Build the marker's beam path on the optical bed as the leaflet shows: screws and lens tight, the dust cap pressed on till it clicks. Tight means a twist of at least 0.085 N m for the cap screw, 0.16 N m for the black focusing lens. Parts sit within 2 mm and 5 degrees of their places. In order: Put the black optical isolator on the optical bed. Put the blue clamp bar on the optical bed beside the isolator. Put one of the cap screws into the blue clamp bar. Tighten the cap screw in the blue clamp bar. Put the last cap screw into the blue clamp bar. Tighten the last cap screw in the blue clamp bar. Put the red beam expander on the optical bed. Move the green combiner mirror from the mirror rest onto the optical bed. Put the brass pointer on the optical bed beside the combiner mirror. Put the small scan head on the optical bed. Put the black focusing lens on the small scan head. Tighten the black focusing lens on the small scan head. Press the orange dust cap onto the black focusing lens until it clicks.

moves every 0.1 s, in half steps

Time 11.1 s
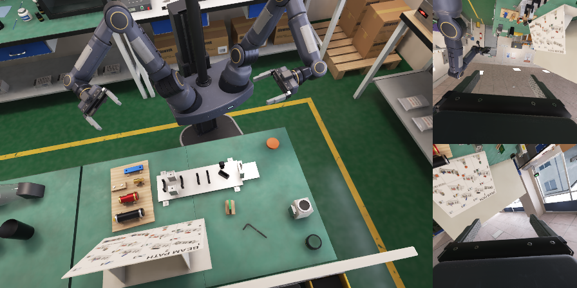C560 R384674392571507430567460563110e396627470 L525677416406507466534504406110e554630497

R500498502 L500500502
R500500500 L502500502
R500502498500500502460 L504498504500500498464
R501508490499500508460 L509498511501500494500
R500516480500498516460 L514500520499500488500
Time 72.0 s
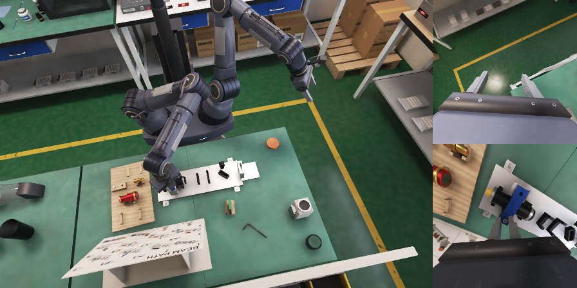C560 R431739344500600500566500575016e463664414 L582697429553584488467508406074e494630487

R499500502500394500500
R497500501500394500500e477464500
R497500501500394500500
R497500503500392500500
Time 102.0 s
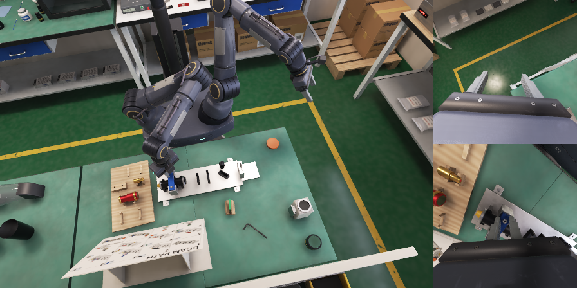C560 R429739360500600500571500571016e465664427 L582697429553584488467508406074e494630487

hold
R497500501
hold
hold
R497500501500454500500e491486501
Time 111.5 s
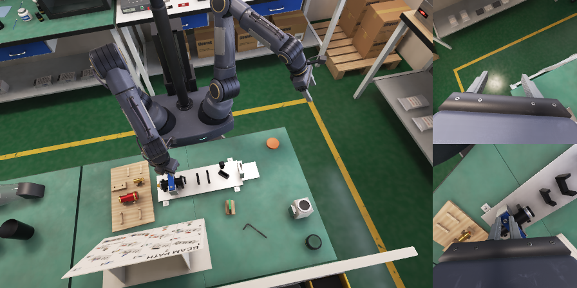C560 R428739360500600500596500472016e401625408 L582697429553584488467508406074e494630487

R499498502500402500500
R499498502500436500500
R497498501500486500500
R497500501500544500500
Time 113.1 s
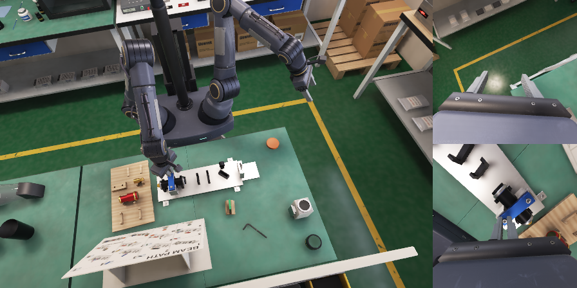C560 R428739360501600500443500418008e424628419 L582697429553584488467508406074e494630487

R498500499499608502500
R498500499500606500500e559530518
R498500499500606500500
R498500499500608500500e562538517
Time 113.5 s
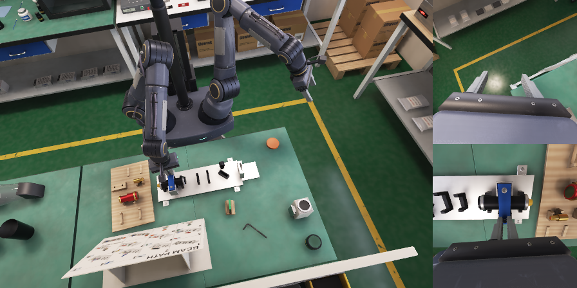C560 R428739360500600500401500485008e437635423 L582697429553584488467508406074e494630487

R496500499500608500500
R496500499499608502500
R496500499499608502500e555548512
R496500499500606500500
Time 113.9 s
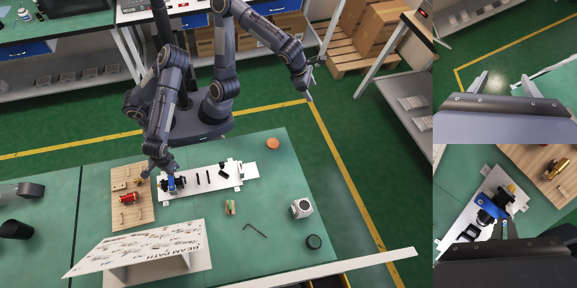C560 R429739360500600500422500562008e449644426 L582697429553584488467508406074e494630487

R496500499500608500500e549550506
R496500499499606502500
R496500499499608502500
R496500501500608500500e537550502
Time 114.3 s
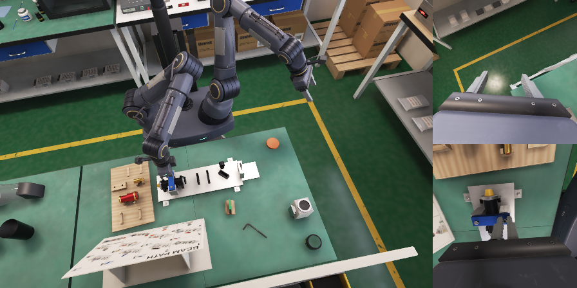C560 R429739360500600500491500600008e458654427 L582697429553584488467508406074e494630487

R496500501500608500510
R496500501499608502507
R496500501499600502500e528544499
R496500501500562500500
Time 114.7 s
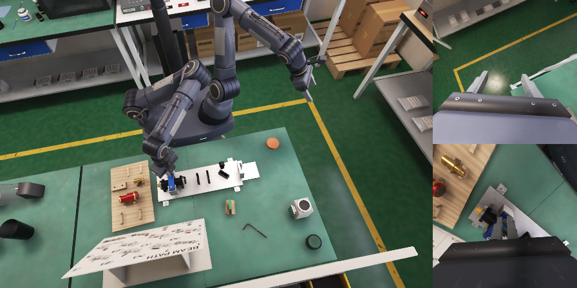C560 R429739360500600500565500576008e465664427 L582697429553584488467508406074e494630487

hold
hold
hold
R499500502500500500500
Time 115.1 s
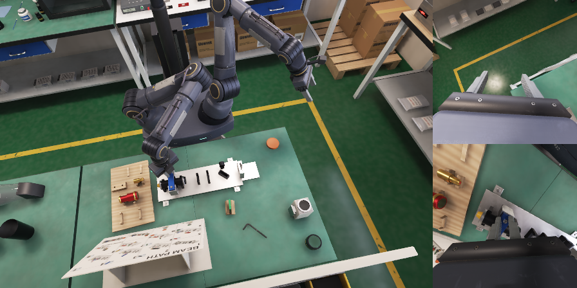C560 R428739360500600500572500570015e466665427 L582697429553584488467508406074e494630487

hold
hold
hold
R497500501500454500500
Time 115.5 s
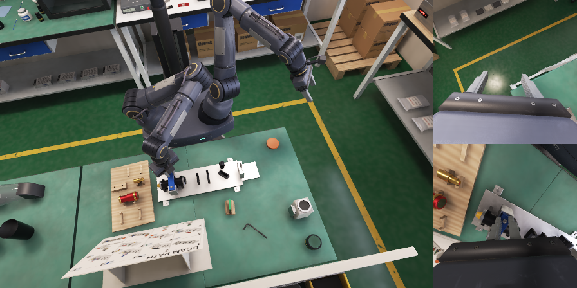C560 R429739360500600500568500573016e466665427 L582697429553584488467508406074e494630487

R497500501500410500500e478466501
R496500501500396500500
R496500499500392500500e470456500
R498500499500390500500
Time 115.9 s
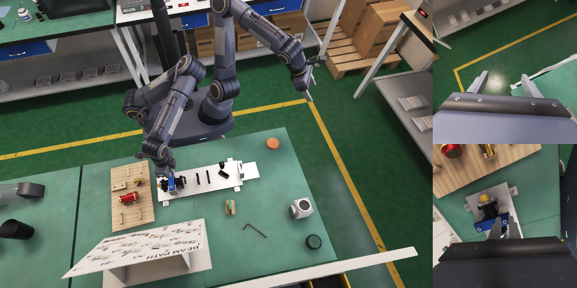C560 R428739360500600500495500600015e460656427 L582697429553584488467508406074e494630487

R499500502500392500500e466456499
R497500501500394500500
R498500499500394500500
R498502499500394500500e456456493
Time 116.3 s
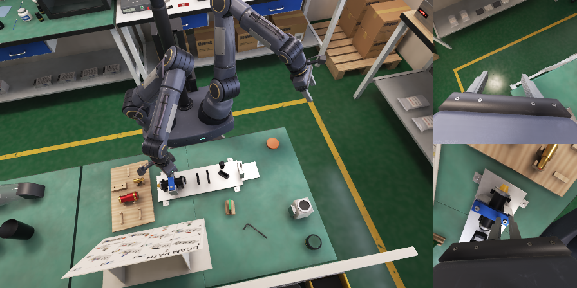C560 R428739360500600500424500566015e451646426 L582697429553584488467508406074e494630487

R497500501500394500500
R497500501500392500500e451460489
R497500501500394500500
R498500499500392500500
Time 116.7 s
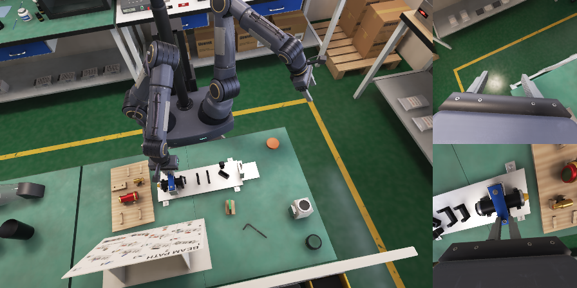C560 R428739360500600500401500490015e440637424 L582697429553584488467508406074e494630487

R497500501500392500500e446468484
R497500501500394500500
R500502500500394500500
R498500499500396500500e446478479
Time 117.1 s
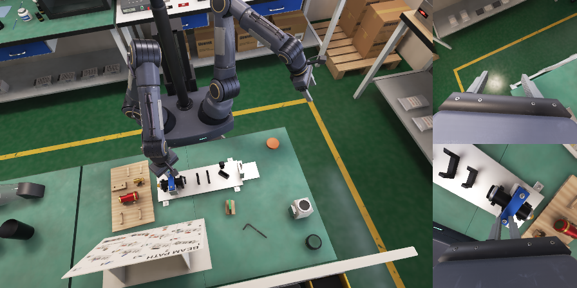C560 R428739360500600500439500421015e427630420 L582697429553584488467508406074e494630487

R497500501500394500500
R499502502500392500500e448484478
R497500501500394500500
R497500501500392500500e453490477
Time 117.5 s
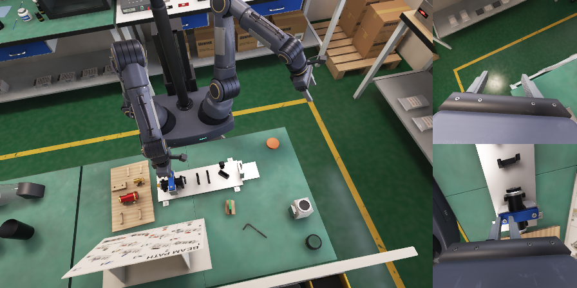C560 R428739360500600500516500401015e416626415 L582697429553584488467508406074e494630487

R497502501500392500500
R499500502500394500500
R499500502500394500500e458498479
R498502499500394500500
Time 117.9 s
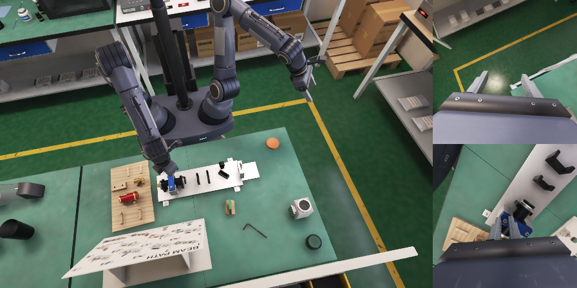C560 R428739360500600500582500443015e406625410 L582697429553584488467508406074e494630487

R497502501500392500484e467500480
R497502501500392500500
R497500501502402501500
R497500503502440501500
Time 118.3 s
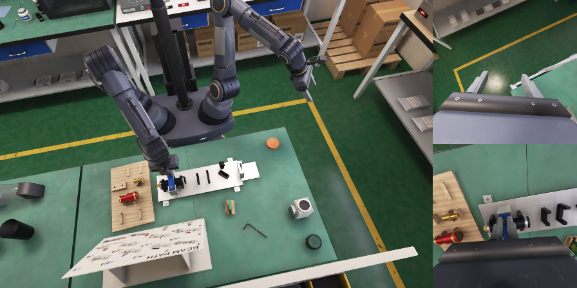C560 R429739360500600500599500515009e398625406 L582697429553584488467508406074e494630487

R497500503500478500500
hold
hold
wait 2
R497502503500548500500e520500511
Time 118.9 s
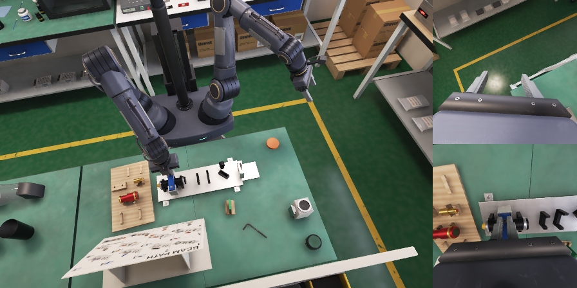C560 R429739360500600500598500520009e397625406 L582697428553584488467508406074e494630487

R497502503500592500500
R497502503500608500500
R497500503500612500500e542500519
R497500501500612500500
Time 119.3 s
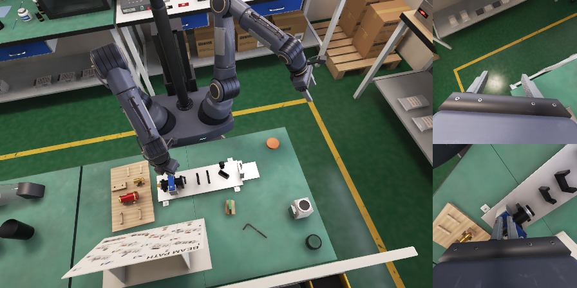C560 R428739360500600500586500449009e404625409 L582697428553584488467508406074e494630487

R497500501500612500500e546504520
R499500502500610500500
R499500502500604500500e548508521
R499500502500580500500
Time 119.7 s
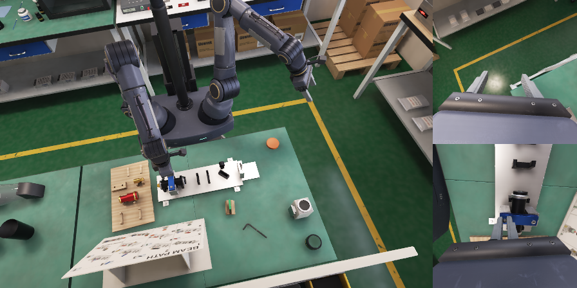C560 R428739360500600500532500405009e413625414 L582697429553584488467508406074e494630487

R500500500500552500500
R500500500500538500500
R500500500500536500500
R498500499500536500500e522506510
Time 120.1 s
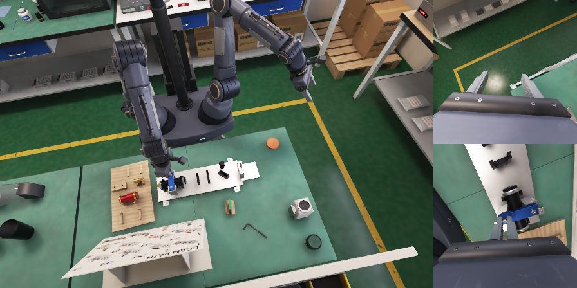C560 R428739360500600500488500401009e417626416 L582697429553584488467508406074e494630487

R498500499500534500500
R498500499500536500500
R498500499500536500500
R498500499500536500500
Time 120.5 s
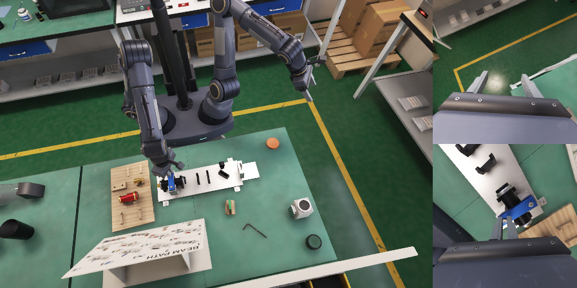C560 R428739360500600500462500407009e421628417 L582697429553584488467508406074e494630487

R498500499500488500500
hold
hold
hold
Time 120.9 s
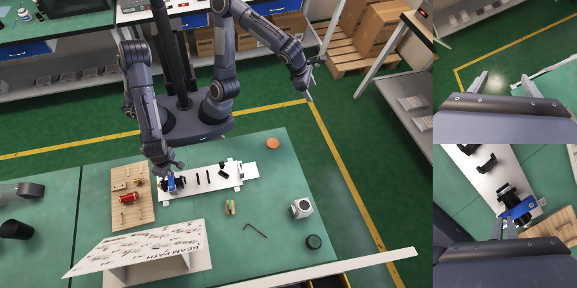C560 R428739360500600501467500406009e420627417 L582697429553584488467508406074e494630487

hold
R497500501500544500500e528508512
R497500501500588500500
R498500499499606502500
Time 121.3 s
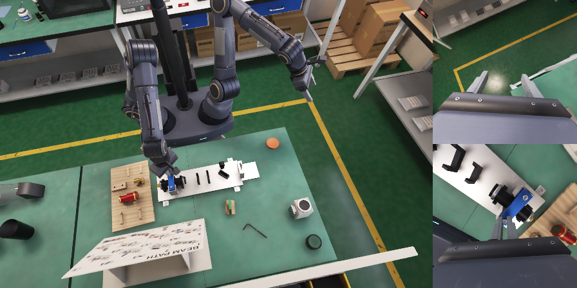C560 R428739360500600501431501427009e425629419 L582697429553584488467508406074e494630487

R498500499499608502500e562528521
R498500499500606500500
R498500499500608500500e563536520
R498500499499606502500
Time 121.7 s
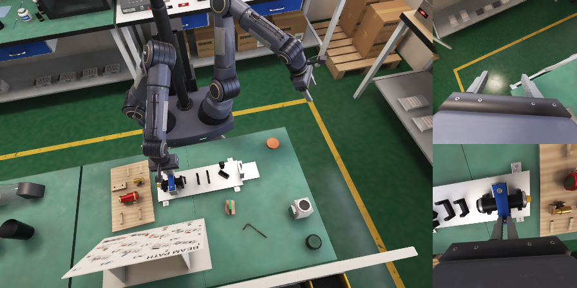C560 R428739360500600501400500498008e438635423 L582697429553584488467508406074e494630487

R496500499499602502500
R496500499500578500500e543532510
R496500499500548500500
R496500501499538502500
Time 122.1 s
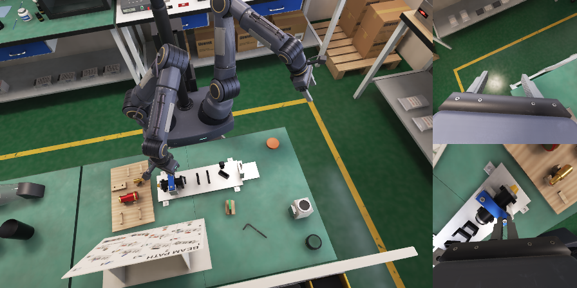C560 R429739360500600501413500549008e447642425 L582697429553584488467508406074e494630487

R496500501499536502500
R496500501500534500500
R496500501500540500500
R496500501500564500500e532530505
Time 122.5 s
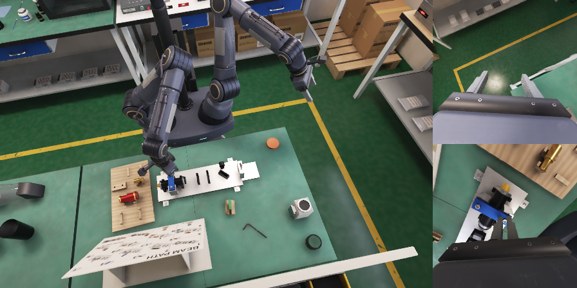C560 R429739360501600500432500573008e450645426 L582697429553584488467508406074e494630487

R496500501499586502500
R496500501499574502500
R496500501500550500500
R496500501500538500500
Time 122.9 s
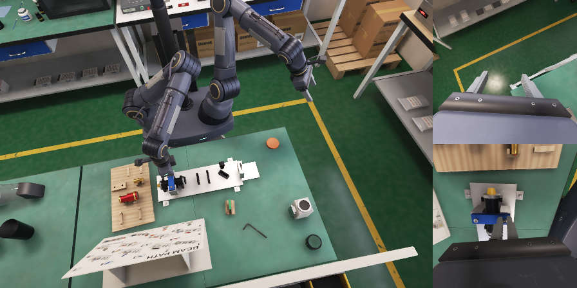C560 R428739360500600500474500597008e456651427 L582697429553584488467508406074e494630487

R497500501500536500500e516522501
R497500501500494500500
hold
hold
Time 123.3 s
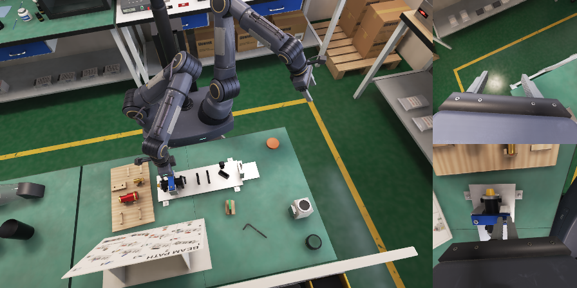C560 R428739360500600500475500597008e457652427 L582697429553584488467508406074e494630487

hold
hold
R497500501500528500500
R497500501500556500500
R497500501500566500500
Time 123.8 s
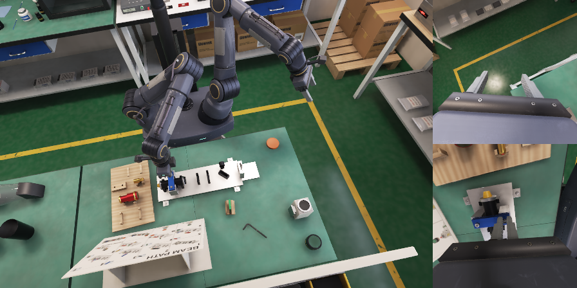C560 R428739360500600500495500600008e459654427 L582697429553584488467508406074e494630487

R497500501500566500500
R498500499500566500500e522532499
R498500499500566500500
R498500499500566500500
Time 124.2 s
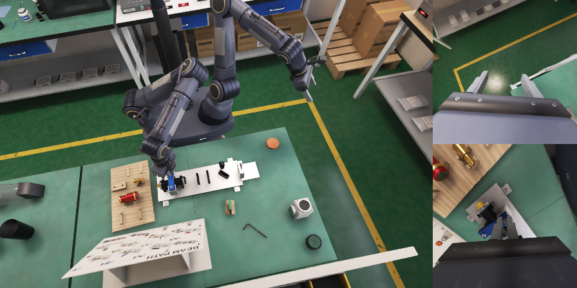C560 R428739360500600500544500590009e463660427 L582697429553584488467508406074e494630487

R497500501500560500500e516526497
R497500501500538500500
hold
hold
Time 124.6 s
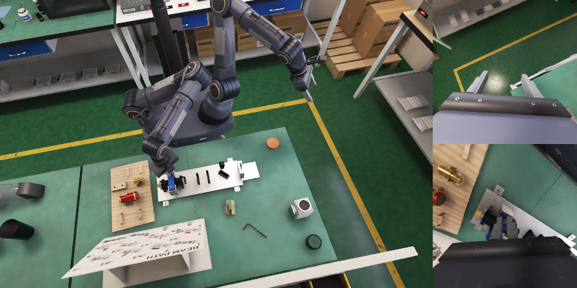C560 R428739360500600500568500573008e465664427 L582697429553584488467508406074e494630487

R498500499500500500514
hold
hold
hold
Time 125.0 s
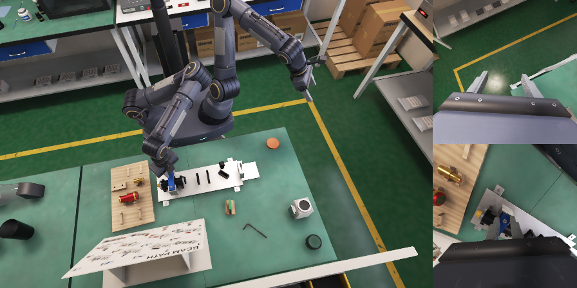C560 R428739360500600500568500573022e465664427 L582697429553584488467508406074e494630487

hold
R497498501
R497494501
R497486501
R497478501500498500500
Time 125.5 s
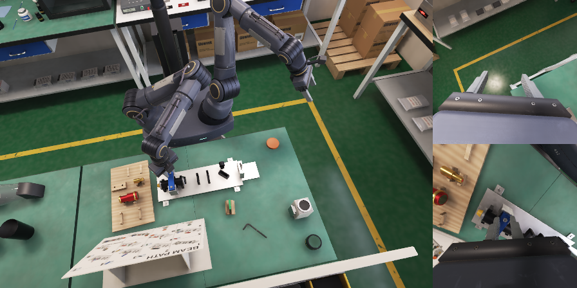C560 R428737360500600500568500574022e465663427 L582697429553584488467508406074e494630487

R496470501498492499500
R492464497497484501525
R487466495497470503500e489482509
R483472494496456505500e487480508
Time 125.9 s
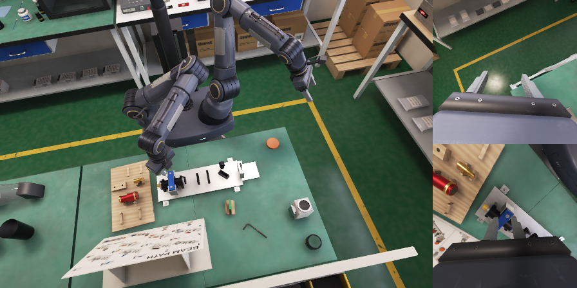C560 R427730359499600498554502584035e462659429 L582697429553584488467508406074e494630487

R479480493496444507500e483474507
R475488492495434509500
R474492491496428511500
R474494491497428514500
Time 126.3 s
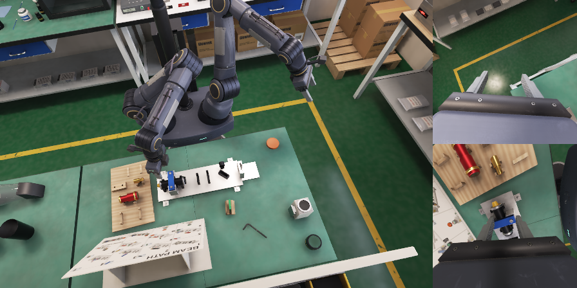C560 R422727357493600493506507600047e457652431 L582697429553584488467508406074e494630487

R472496490497428514500
R472498490499426515500e473470504
R472498490501426515500e476474502
R472498490500426517500
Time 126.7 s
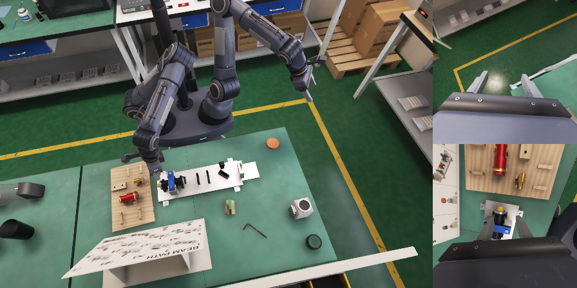C560 R416727355488598487451505587047e452646431 L582697429553584488467508406074e494630487

R474498491502428518500
R474500491502428520500
R472502490504428520500
R472502490506428521500
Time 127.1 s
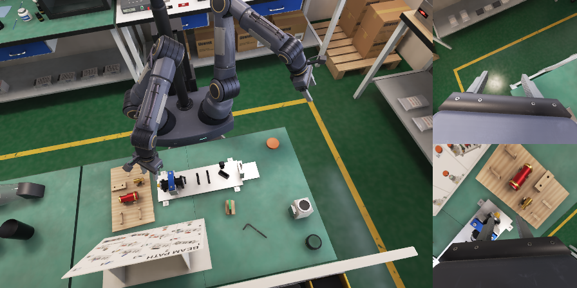C560 R410727353482597481413493548047e443639432 L582697429553584488467508406074e494630487

R474502491507430523500
R474502491507430523500e470480496
R472504490509428524500e470480494
R472506490508430526500
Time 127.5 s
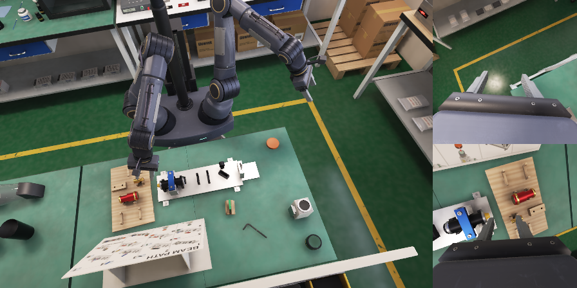C560 R405728351476594476403475495047e436633430 L582697429553584488467508406074e494630487

R474506489510430527500
R474506489512432527500
R472508490512434527500
R474508491513432530500
